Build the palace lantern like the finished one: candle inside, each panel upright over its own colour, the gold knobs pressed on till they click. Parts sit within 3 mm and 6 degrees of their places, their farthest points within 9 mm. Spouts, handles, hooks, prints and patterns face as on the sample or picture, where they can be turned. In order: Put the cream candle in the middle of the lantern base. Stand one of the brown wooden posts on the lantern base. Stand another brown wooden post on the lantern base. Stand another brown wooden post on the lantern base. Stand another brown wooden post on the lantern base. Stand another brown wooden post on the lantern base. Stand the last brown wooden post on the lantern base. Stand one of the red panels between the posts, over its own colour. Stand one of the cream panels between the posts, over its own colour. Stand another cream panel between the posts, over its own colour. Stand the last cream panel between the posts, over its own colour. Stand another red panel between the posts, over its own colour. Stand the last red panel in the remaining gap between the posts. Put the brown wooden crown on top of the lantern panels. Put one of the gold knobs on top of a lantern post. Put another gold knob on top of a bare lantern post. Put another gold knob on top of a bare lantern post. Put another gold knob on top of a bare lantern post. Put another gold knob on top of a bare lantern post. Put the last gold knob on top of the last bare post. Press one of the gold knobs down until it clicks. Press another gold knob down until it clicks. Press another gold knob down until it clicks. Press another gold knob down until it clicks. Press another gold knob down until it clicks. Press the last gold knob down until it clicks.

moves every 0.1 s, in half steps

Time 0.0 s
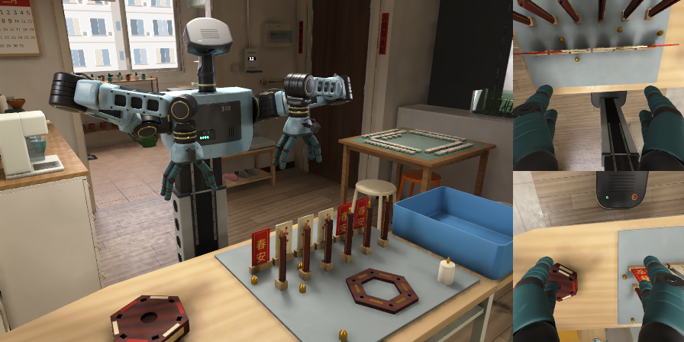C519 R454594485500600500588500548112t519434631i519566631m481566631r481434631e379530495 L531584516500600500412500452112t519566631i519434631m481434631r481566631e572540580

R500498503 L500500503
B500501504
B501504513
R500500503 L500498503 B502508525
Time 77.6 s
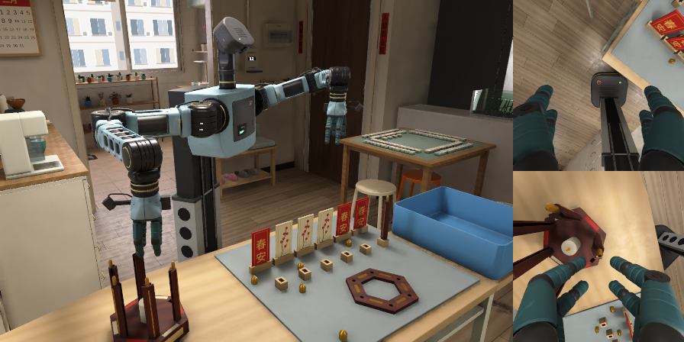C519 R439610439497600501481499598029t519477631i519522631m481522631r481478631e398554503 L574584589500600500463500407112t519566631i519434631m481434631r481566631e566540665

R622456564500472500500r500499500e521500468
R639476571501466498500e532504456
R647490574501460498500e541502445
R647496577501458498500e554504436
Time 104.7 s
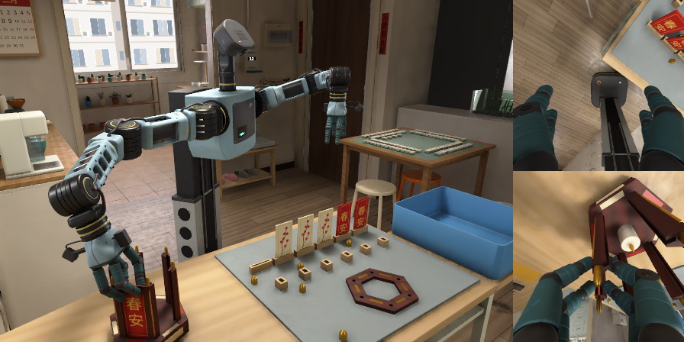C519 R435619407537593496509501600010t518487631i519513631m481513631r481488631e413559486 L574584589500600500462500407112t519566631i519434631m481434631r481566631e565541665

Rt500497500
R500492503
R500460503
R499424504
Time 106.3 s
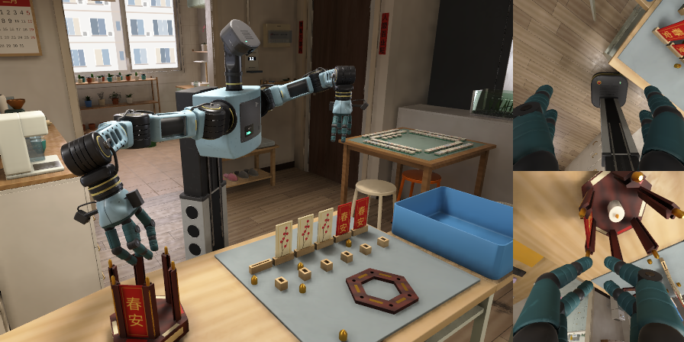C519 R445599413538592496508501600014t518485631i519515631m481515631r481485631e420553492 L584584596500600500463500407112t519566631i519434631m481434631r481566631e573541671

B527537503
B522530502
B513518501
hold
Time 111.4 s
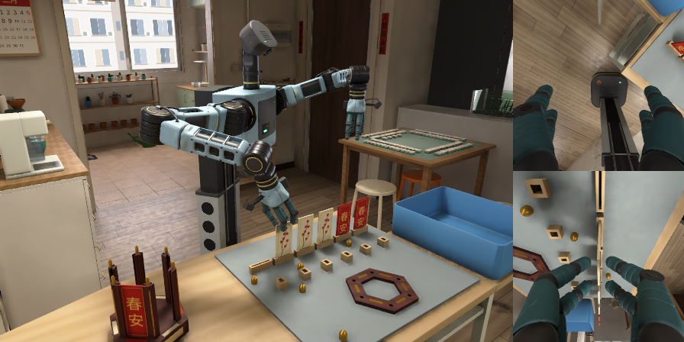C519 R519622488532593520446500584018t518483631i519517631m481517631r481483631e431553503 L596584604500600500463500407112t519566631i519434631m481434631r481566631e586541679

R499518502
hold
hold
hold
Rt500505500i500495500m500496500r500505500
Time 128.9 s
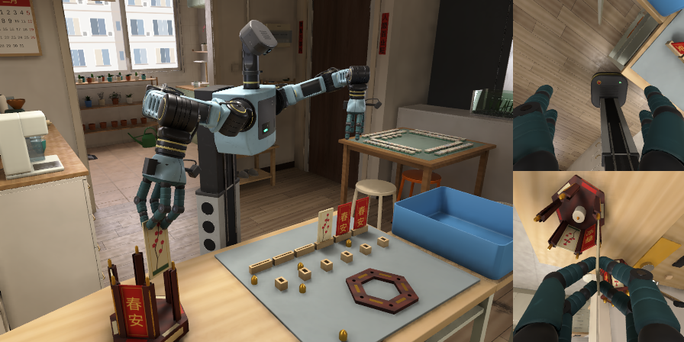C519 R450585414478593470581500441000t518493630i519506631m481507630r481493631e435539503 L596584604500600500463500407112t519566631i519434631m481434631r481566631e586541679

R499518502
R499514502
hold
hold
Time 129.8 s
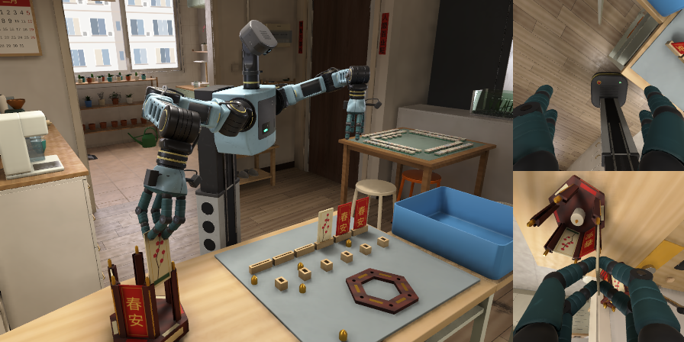C519 R450591414477593470581501441000t518493630i519506631m481507630r481493631e435540503 L596584604500600500463500407112t519566631i519434631m481434631r481566631e586541679

R500566503
R500580503
R497586503
R497584503
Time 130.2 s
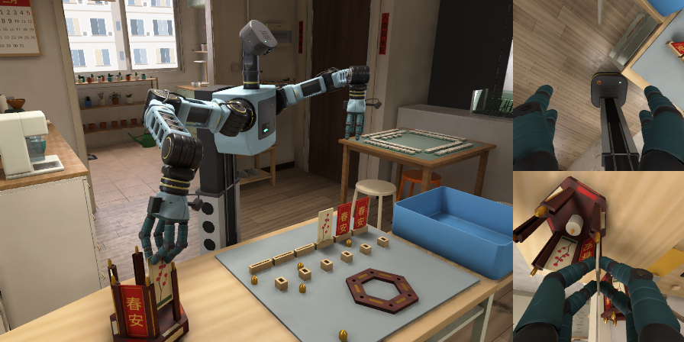C519 R450606414477593470581501441000t518493630i519506631m481507630r481493631e436542501 L596584604500600500463500407112t519566631i519434631m481434631r481566631e586541679

R499578504
R500562503
R499546502
R497530503
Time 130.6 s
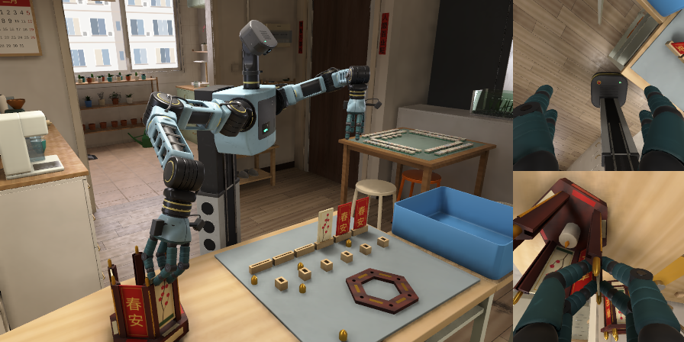C519 R450617413477593470581501441000t518493630i519506631m481507630r481493631e437544499 L596584604500600500463500407112t519566631i519434631m481434631r481566631e586541679

R497520503e500514497
Re498510499
hold
hold
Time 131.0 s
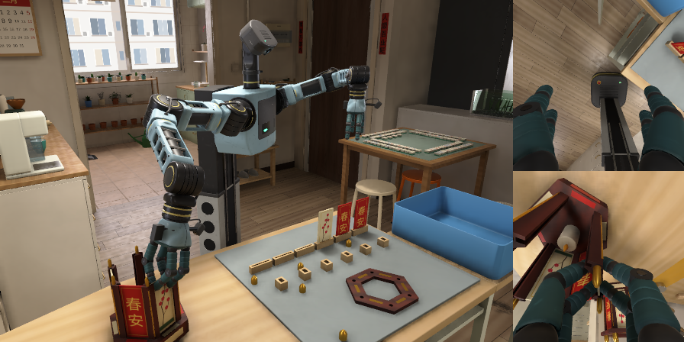C519 R450619414477593470581501441000t518493630i519506631m481507630r481493631e437546499 L596584604500600500463500407112t519566631i519434631m481434631r481566631e586541679

hold
Rt500509496i500485493m500487494r500514494
R500496503t500503499i500495498m500495498r500505498
Rt500499500i500501500m500501500r500499500
Rt500497500i500503500m500503500r500497500
Rt500495500i500505500m500505500r500495500
Rt500493500i500508499m500507500r500493499
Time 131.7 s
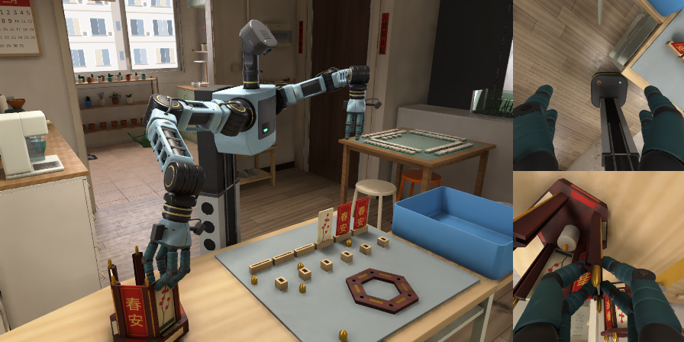C519 R450619414477593470581501441005t518489631i519510631m481511631r481490631e437546499 L596584604500600500463500407112t519566631i519434631m481434631r481566631e586541679

Rt500495500m500505500
Rt500498500i500504500r500496500
R497492503t500498500i500504500m500503500r500496500
R497468503t500498500
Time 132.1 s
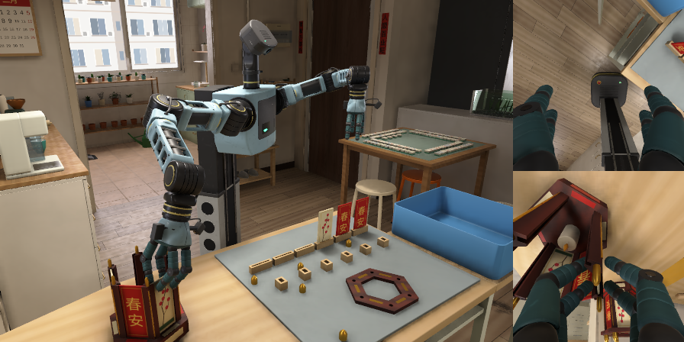C519 R450618414477593470581501441016t518484631i519516631m481515631r481484631e437546499 L596584604500600500463500407112t519566631i519434631m481434631r481566631e586541679

R502438507500498500500i500502500
R524414528500486500500
R550408553500470500500
R576432580499452502500
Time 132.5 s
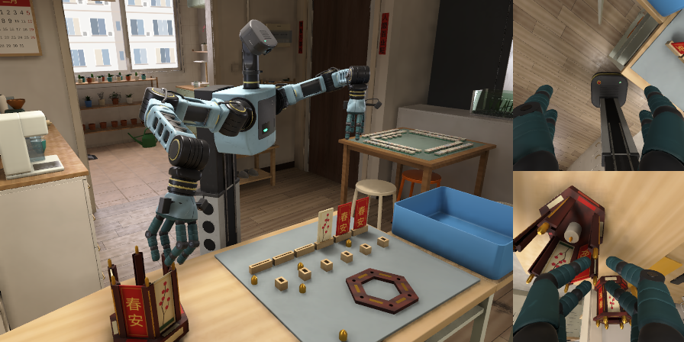C519 R455604419481593468587501451018t518483631i519517631m481517631r481482631e433541504 L596584604500600500463500407112t519566631i519434631m481434631r481566631e586541679

R596466600500436500500e458480553
R607494609500422500500
R612508613501414498500
R612512613501406498500
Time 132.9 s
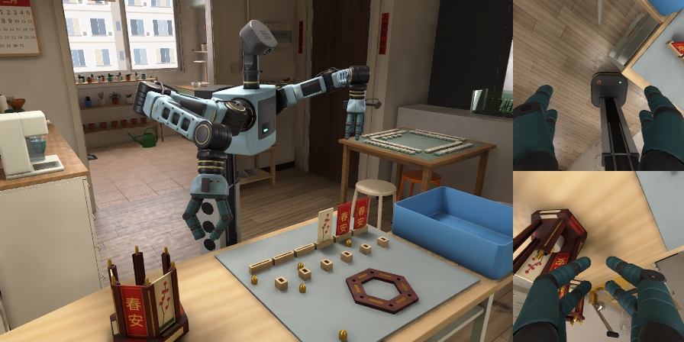C519 R475602437497592462600502495018t518483631i519517631m481517631r481482631e426537513 L596584604500600500463500407112t519566631i519434631m481434631r481566631e586541679

R613514614503402500500
R613514614503398500500e482516519
R613512614504396498500e486524507
R615512612503394497500e494526495
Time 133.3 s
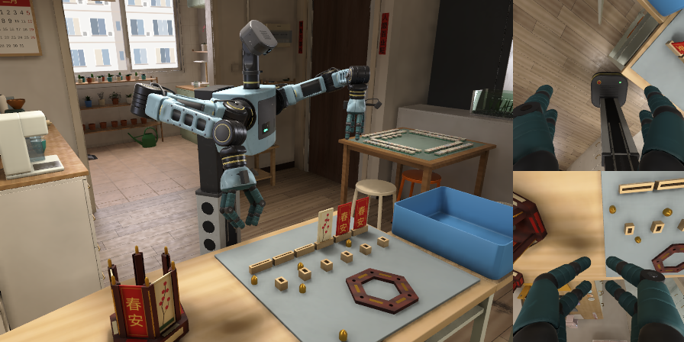C519 R495605456518593468584502554018t518483631i519517631m481517631r481482631e423539517 L596584604500600500463500407112t519566631i519434631m481434631r481566631e586541679

R615512612503392497500e507524480
R615514612501392498500e518526463
R616512611501394498500e532530446
R616512611501396498500e545532434
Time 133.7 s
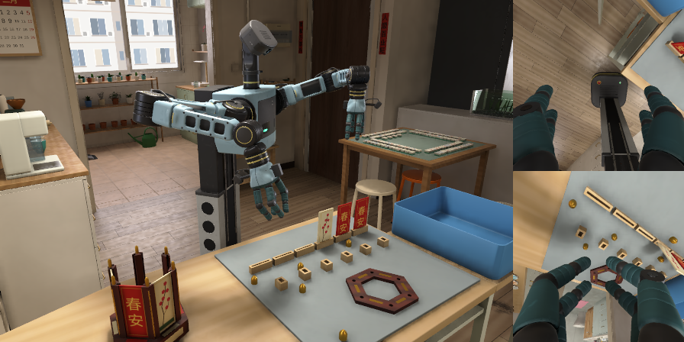C519 R516607476534593486535502594018t518483631i519517631m481517631r481482631e425543512 L596584604500600500463500407112t519566631i519434631m481434631r481566631e586541679

R616512611501400498500e566534422
R616512611501404498500e578536417
R616512611501408498500e596542414
R616516611503416500500
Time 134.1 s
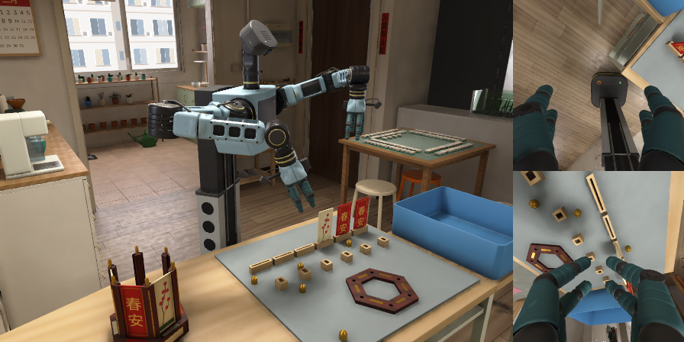C519 R536610495536593507478501598018t518483631i519517631m481517631r481482631e438549498 L596584604500600500463500407112t519566631i519434631m481434631r481566631e586541679

R611520607503426500500
R590532589501444498500
R561540564501462498500
R532532537500480497500
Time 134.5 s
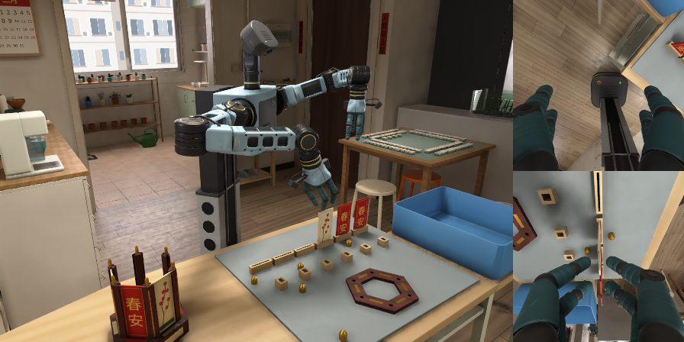C519 R551616509531593519448500586018t518483631i519517631m481517631r481482631e457558487 L596584604500600500463500407112t519566631i519434631m481434631r481566631e586541679

R511518517
hold
R499500504
hold
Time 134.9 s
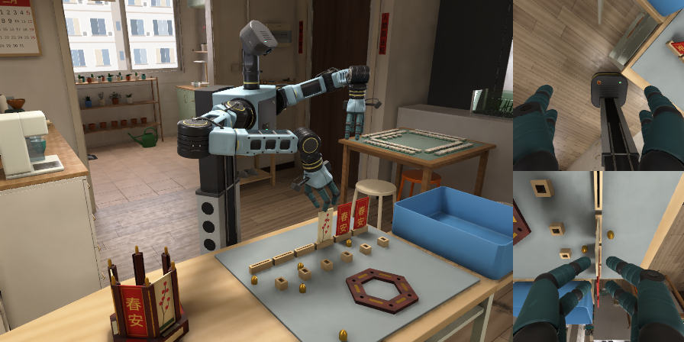C519 R552617510531593519447500585018t518483631i519517631m481517631r481482631e459559486 L596584604500600500463500407112t519566631i519434631m481434631r481566631e586541679

R500502503
R502518501
R500534500503498500500
R500542500
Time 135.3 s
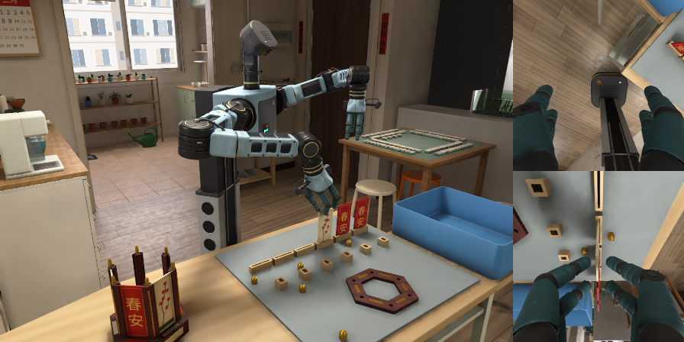C519 R552621510531593520446500584018t518483631i519517631m481517631r481482631e460560486 L596584604500600500463500407112t519566631i519434631m481434631r481566631e586541679

R500538500
R500524500
R499510502
hold
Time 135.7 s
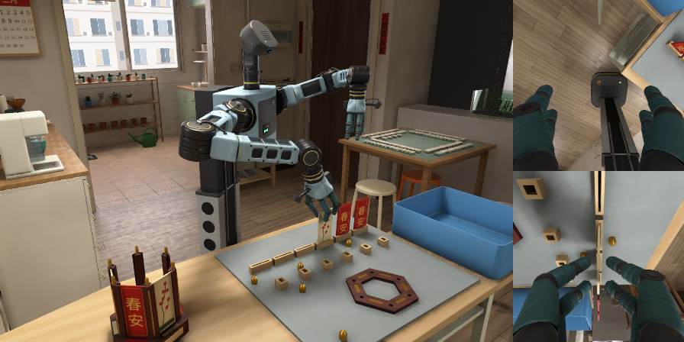C519 R553625510531593521446499584018t518483631i519517631m481517631r481482631e461561486 L596584604500600500463500407112t519566631i519434631m481434631r481566631e586541679

hold
Rt500504500i500495500m500496500r500504500
R499500502
Rt500504500i500495500m500496500r500504500
Rt500504500i500495500m500496500r500504500
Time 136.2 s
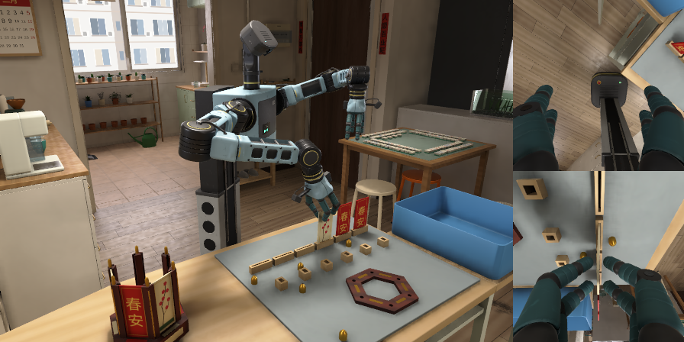C519 R553625510531593521446499584011t518487631i519513631m481514631r481486631e461561486 L596584604500600500463500407112t519566631i519434631m481434631r481566631e586541679

Rt500504500i500495500m500496500r500504500
Rt500504500i500495500m500496500r500504500
Rt500504500i500495500m500496500r500504500
Rt500504500i500495500m500496500r500504500
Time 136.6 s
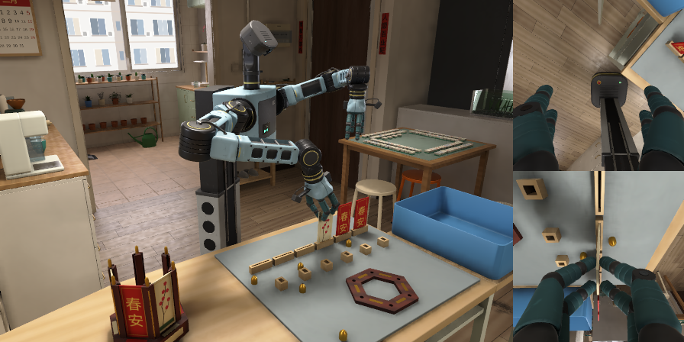C519 R553625510531593521446499584002t518491631i519508631m481509631r481490631e461561486 L596584604500600500463500407112t519566631i519434631m481434631r481566631e586541679

Rt500499500i500499500m500496500r500504500
Rt500501500i500498499r500501500
Rt500505498i500491496m500493497r500507497
R499496502t500511495i500484492m500487493r500514493
R499470502t500513493i500480489m500483490r500519490
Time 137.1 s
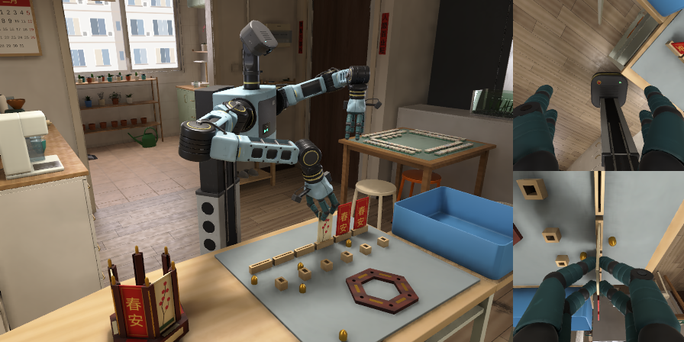C519 R552625510531593521446499584000t518492631i519507631m481506631r481492631e461561486 L596584604500600500463500407112t519566631i519434631m481434631r481566631e586541679

R493440499
R466418482500504500500t500512494
R431414460500508500500
R400424439500512500500e393454549
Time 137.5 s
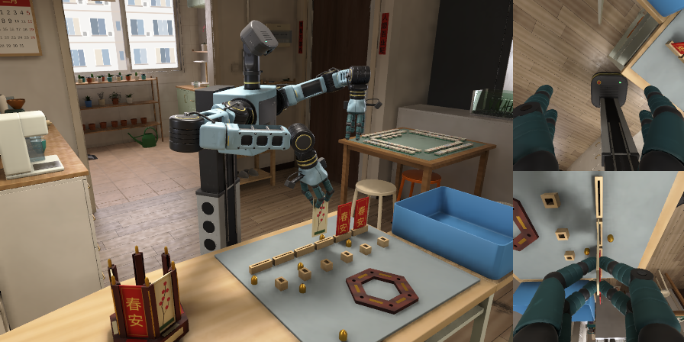C519 R545611505532593519449500586000t518493630i519506631m481506630r481492630e454556488 L596584604500600500463500407112t519566631i519434631m481434631r481566631e586541679

R380438428500516500500e382454568
R373450421500518500500e385462581
R368456420502520501500e398470587
R370456419502520501500e414478587
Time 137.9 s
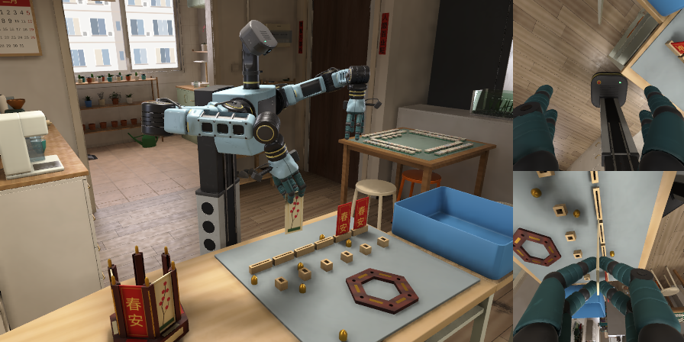C519 R523602491535592516459500591000t518493630i519506631m481506630r481492630e433549502 L596584604500600500463500407112t519566631i519434631m481434631r481566631e586541679

R370456419500522500500e429484584
R370458419499522502500e440494577
R368456420499524502500e453500568
R368456420500524503500
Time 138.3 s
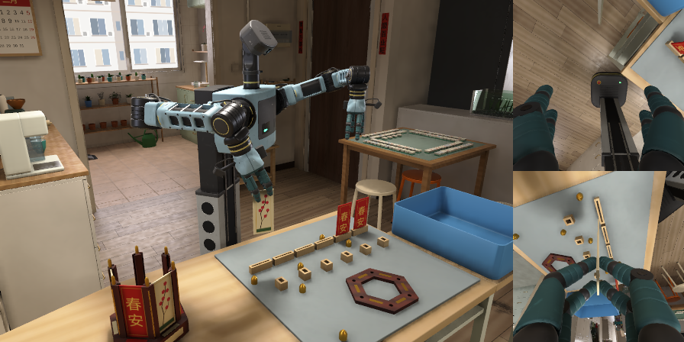C519 R501595476537592511472500596000t518493630i519506631m481506630r481492630e421547516 L596584604500600500463500407112t519566631i519434631m481434631r481566631e586541679

R367456419500524503500
R367456419500524503500
R367456419499524502500
R368456420499522502500e499494504
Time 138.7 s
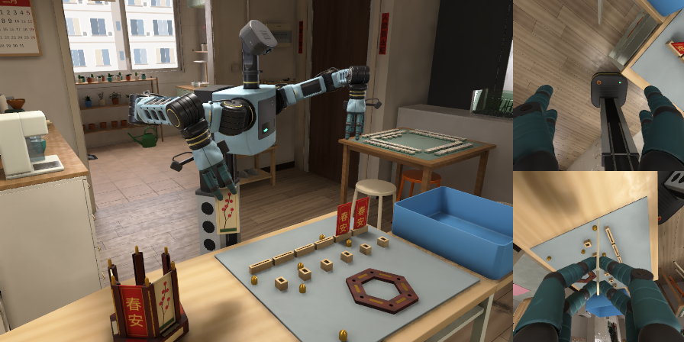C519 R478587461538592506486499599000t518493630i519506631m481506630r481492630e418546523 L596584604500600500463500407112t519566631i519434631m481434631r481566631e586541679

R367456419499522502500e504494495
R367456419499522502500e511492481
R368458417499522502500e520486467
R370460419499520502500e529486456
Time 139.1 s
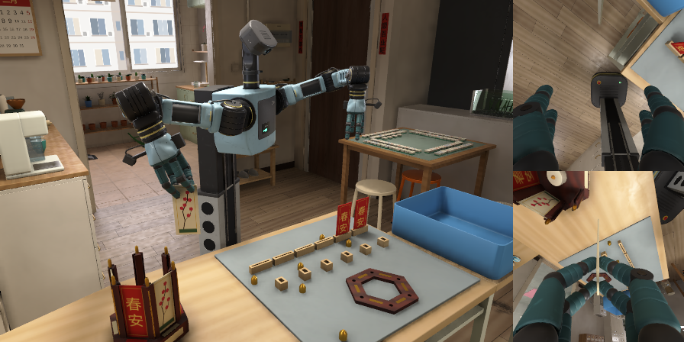C519 R455579446538592501499499600000t518493630i519506631m481506630r481492630e419545520 L596584604500600500463500407112t519566631i519434631m481434631r481566631e586541679

R374468423499518502500e538486446
R394490437497514503500e537496447
R421514454499510504500
R453520476
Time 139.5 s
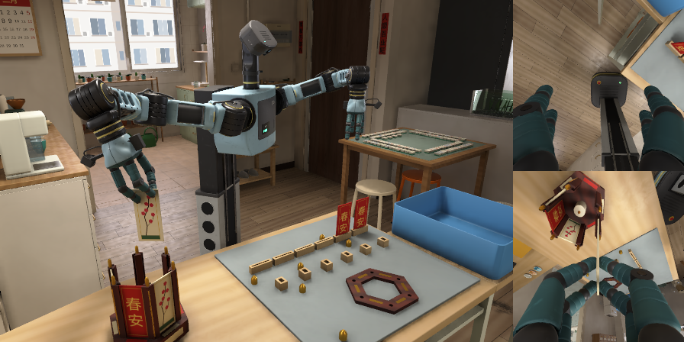C519 R438578435538592499506499600000t518493630i519506631m481506630r481492630e426544511 L596584604500600500463500407112t519566631i519434631m481434631r481566631e586541679

R476512491
R492502501499502502500
hold
R497498503
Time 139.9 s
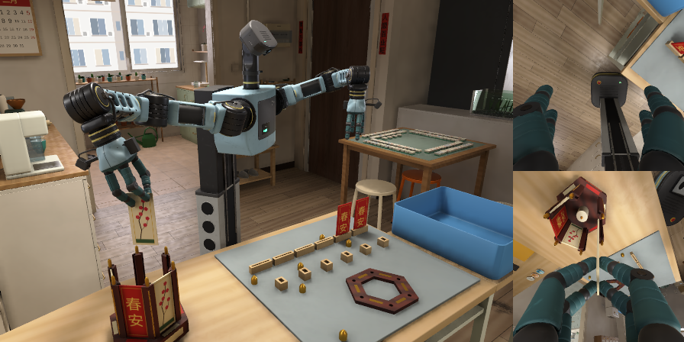C519 R436579435537593498507499600000t518493630i519506631m481506630r481492630e426544510 L596584604500600500463500407112t519566631i519434631m481434631r481566631e586541679

hold
hold
hold
hold
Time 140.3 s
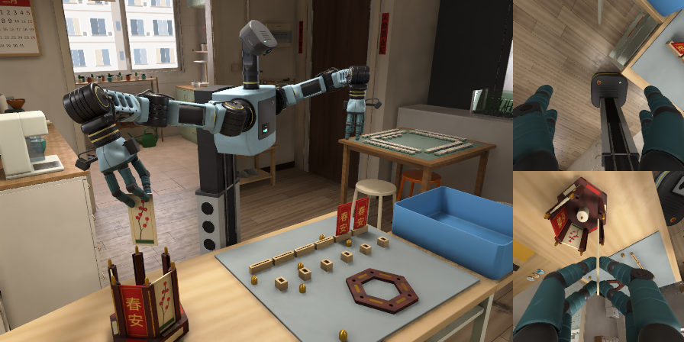C519 R436579434537593498507499600000t518493630i519506631m481506630r481492630e427544510 L596584604500600500463500407112t519566631i519434631m481434631r481566631e586541679

R507500511
R513504519
R513510519
R507514514
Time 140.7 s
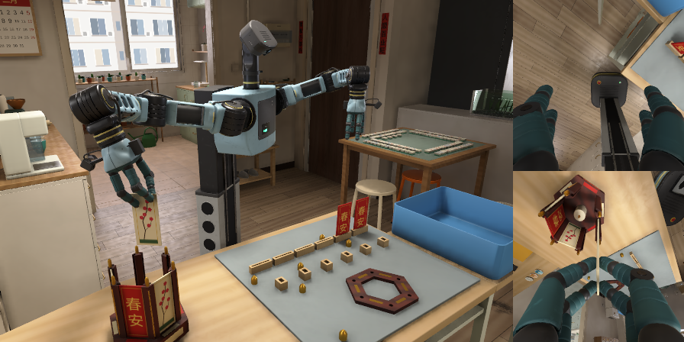C519 R438581436537593498507500600000t518493630i519506631m481506630r481492630e424545512 L596584604500600500463500407112t519566631i519434631m481434631r481566631e586541679

R504518508
R500524506t500511495r500518490
R500524503
R497520503
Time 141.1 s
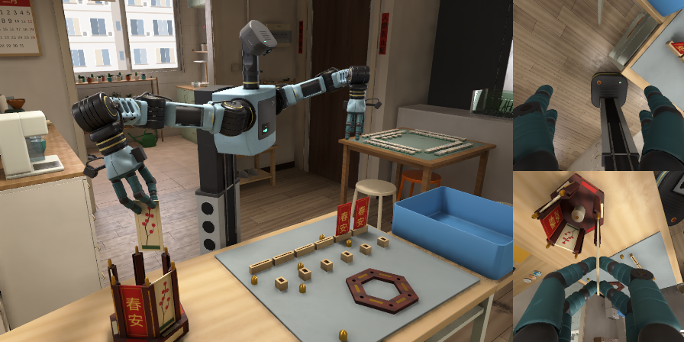C519 R438585437537593498507499600000t518493630i519506631m481506630r481493630e423546514 L596584604500600500463500407112t519566631i519434631m481434631r481566631e586541679

R497516503
R497514503
hold
hold
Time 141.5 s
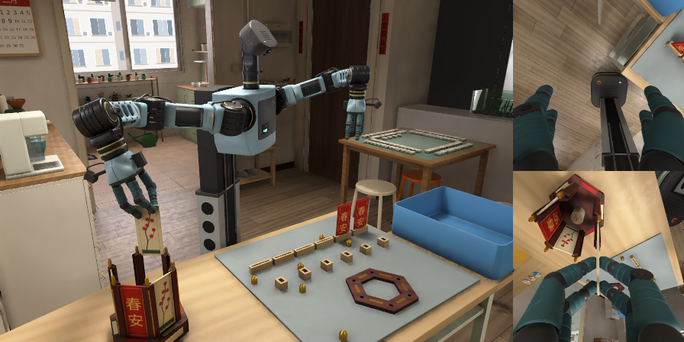C519 R438588437537593498507499600000t518493630i519506631m481506630r481493630e423547514 L596584604500600500463500407112t519566631i519434631m481434631r481566631e586541679

hold
R500498503
hold
R499500504
R499514504
R499532504497500500500
R499552504
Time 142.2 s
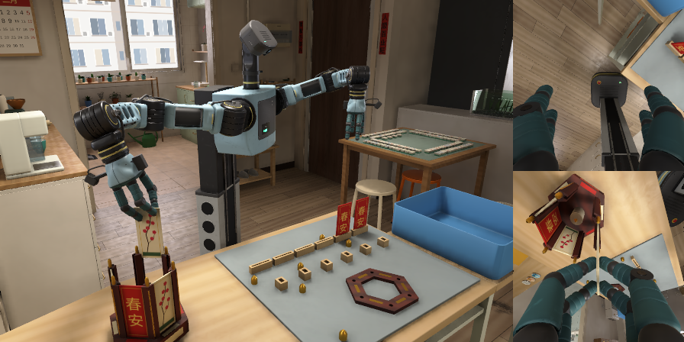C519 R438590437537593498507500600000t518493630i519506631m481506630r481493630e422548514 L596584604500600500463500407112t519566631i519434631m481434631r481566631e586541679

R499566504
R497578503
R499586502
R499586502
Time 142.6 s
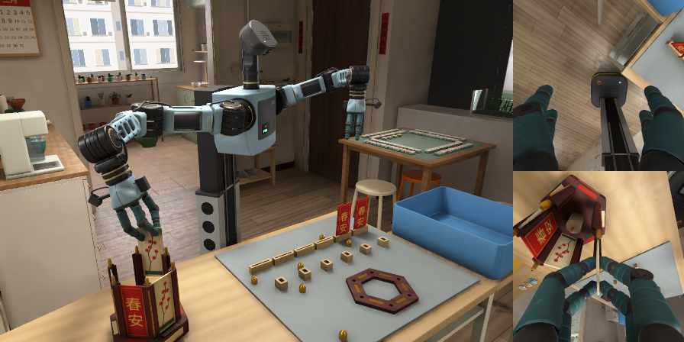C519 R438604437537593497507500600000t518493630i519506631m481506630r481493630e421553515 L596584604500600500463500407112t519566631i519434631m481434631r481566631e586541679

R500578503e498534496
R499562504
R500546503
R499530504
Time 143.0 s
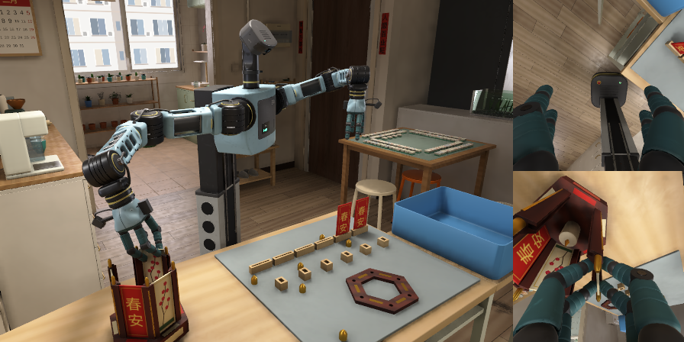C519 R438616437537593497507500600000t518493630i519506631m481506630r481493630e421557515 L596584604500600500463500407112t519566631i519434631m481434631r481566631e586541679

R499520502
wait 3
Rt500508496i500486493m500487493r500513493
R500496503t500503499i500495498m500496498r500505498
Rt500499500i500501500m500501500r500499500
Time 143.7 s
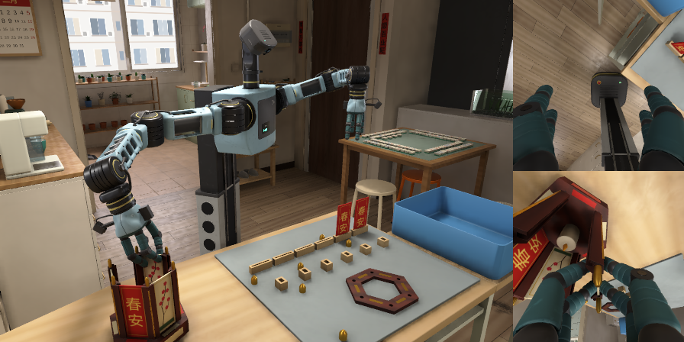C519 R438619437537593497507500600000t518492630i519507631m481507630r481492630e421558515 L596584604500600500463500407112t519566631i519434631m481434631r481566631e586541679

Rt500497500i500503500m500503500r500497500
Rt500495500i500505500m500505500r500495500
Rt500494500i500508500m500506500r500494500
Ri500506500m500506501
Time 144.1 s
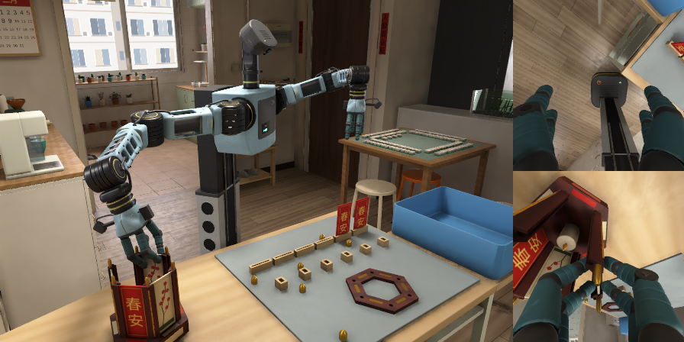C519 R438618437537593497507501600010t518487631i519513631m481512630r481487631e421558515 L596584604500600500463500407112t519566631i519434631m481434631r481566631e586541679

R497494503t500495501i500506500m500506501r500495501
R497468503
R503440505t500498500m500503500
R529414522500496500500
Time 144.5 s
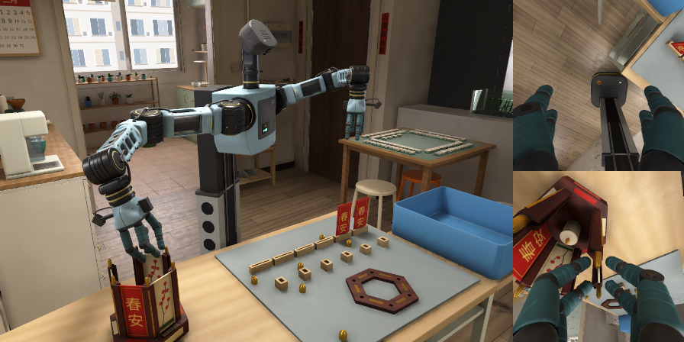C519 R439612437537593497507501600018t518483631i519517631m481517631r481484631e421556515 L596584604500600500463500407112t519566631i519434631m481434631r481566631e586541679

R557408541500494500500r500499500e484466531
R591430563500490500500e478476544
R614462578500486497500e478490544
R628490587500482497500e483494535
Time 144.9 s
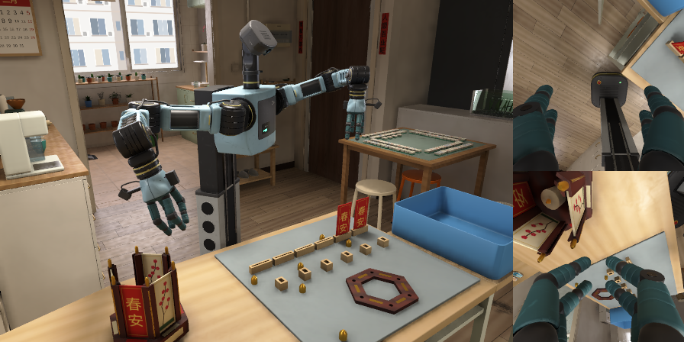C519 R455601448537593498501501600018t518483631i519517631m481517631r481483631e417551522 L596584604500600500463500407112t519566631i519434631m481434631r481566631e586541679

R634504589503482497500e488498527
R635510591503480497500
R635510591503480497500
R634510592501478498500
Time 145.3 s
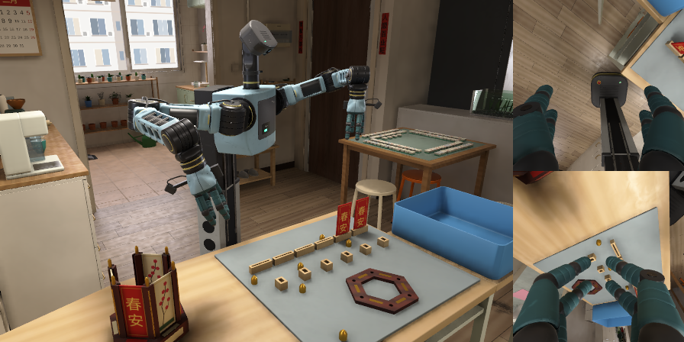C519 R479603463536593503489501599018t518483631i519517631m481517631r481483631e416550525 L596584604500600500463500407112t519566631i519434631m481434631r481566631e586541679

R634510592501478498500e512500473
R634510592501478498500e518504460
R635508591503478497500
R635508591501476496500
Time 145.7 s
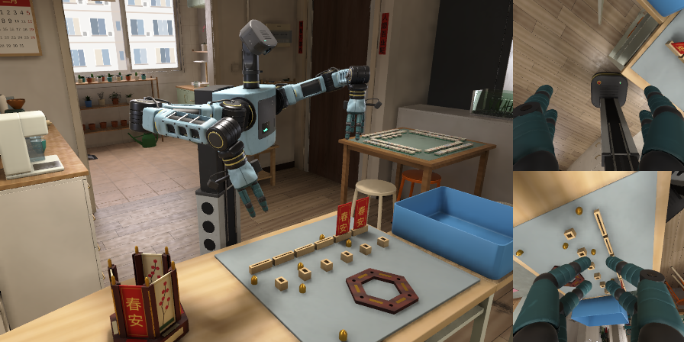C519 R503605478535593508476500597018t518483631i519517631m481517631r481483631e419549519 L596584604500600500463500407112t519566631i519434631m481434631r481566631e586541679

R635510591500476497500
R634510592501478498500e569510412
R634510592501478498500e586520405
R635510591503478497500
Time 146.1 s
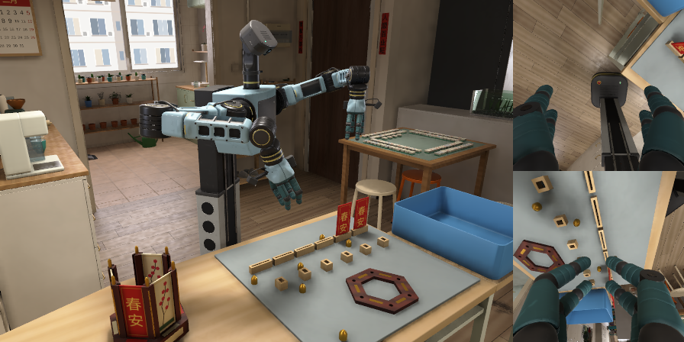C519 R526607494534593513463500593018t518483631i519517631m481517631r481483631e431550504 L596584604500600500463500407112t519566631i519434631m481434631r481566631e586541679

R635510591501480496500
R635510591500480497500
R634508592500482497500
R634512592501482498500
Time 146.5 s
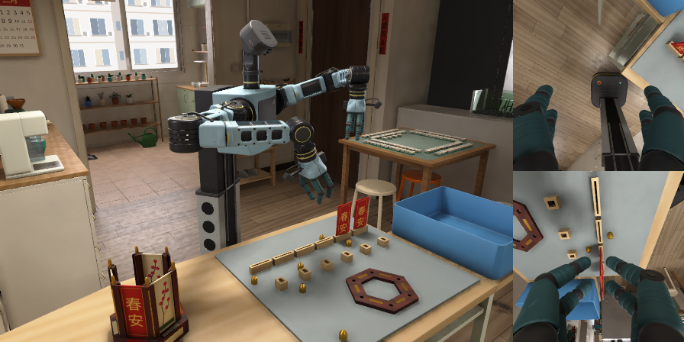C519 R550609509532593517452500588018t518483631i519517631m481517631r481483631e453556488 L596584604500600500463500407112t519566631i519434631m481434631r481566631e586541679

R628516587501486498500
R604530572500488497500
R573538553
R537532531500496497500
